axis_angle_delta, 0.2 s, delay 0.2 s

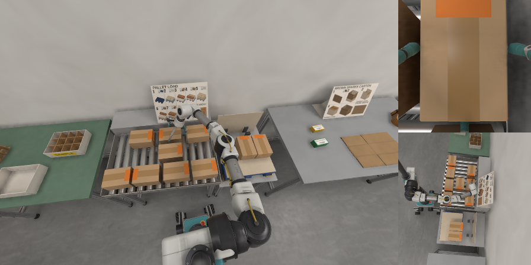R 736 54 75, 3 38 -93, 82 -54 -19, 148, tips 0 -81 199, 69 40 199, -70 40 200. Base. Head -12 57. Camera 82 -19 1066, 53 -11 -84, -21 -98 0

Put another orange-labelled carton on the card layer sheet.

position: -0.1 0.0 -0.6; rotation: -0.32 -0.90 -0.28 0.1; gripper: 14.1; thumb: 0.0 0.4 0.1; index: -0.3 -0.1 0.1; middle: 0.3 -0.2 0.0
base: 0.0 0.0 0.0
